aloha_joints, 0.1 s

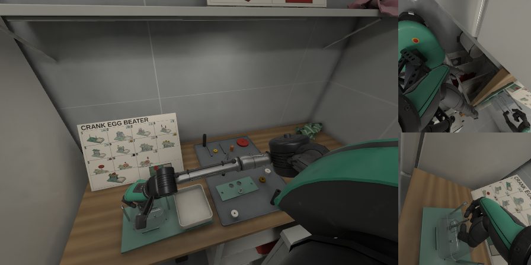R joints 51 46 -82 111 30 -46 39, 430 -41 963, 10 3 -99, 76 64 10, 8, tips 18 30 106, 18 63 108, 6 44 69, -10 41 61, -22 40 55. L joints -24 19 12 78 96 -72 61, 275 231 834, 37 -91 18, -12 15 98, 96, tips 15 12 123, 21 -106 124, 4 -106 125, -13 -107 122, -28 -104 102. Torso joints 426. Base. Head -34 36. Camera 74 -49 1501, 67 -45 -59, -56 -83 0
[-0.419, 0.335, 0.214, 1.362, 1.671, -1.256, 1.062, 1.00, 0.015, 0.012, 0.123, 0.021, -0.106, 0.124, 0.004, -0.106, 0.125, -0.013, -0.107, 0.122, -0.028, -0.104, 0.102, 0.896, 0.798, -1.434, 1.944, 0.524, -0.796, 0.674, 0.08, 0.018, 0.030, 0.106, 0.018, 0.063, 0.108, 0.006, 0.044, 0.069, -0.010, 0.041, 0.061, -0.022, 0.040, 0.055, 0.426, 0.000, 0.000, 0.000, -0.592, 0.630]

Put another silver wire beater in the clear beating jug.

[-0.417, 0.335, 0.213, 1.358, 1.671, -1.256, 1.060, 1.00, 0.015, 0.012, 0.123, 0.021, -0.106, 0.124, 0.004, -0.106, 0.125, -0.013, -0.107, 0.122, -0.028, -0.104, 0.102, 0.938, 0.816, -1.431, 1.988, 0.566, -0.832, 0.674, 0.09, 0.018, 0.030, 0.106, 0.018, 0.063, 0.108, 0.006, 0.044, 0.074, -0.010, 0.039, 0.064, -0.021, 0.039, 0.059, 0.427, 0.000, 0.000, 0.000, -0.592, 0.629]
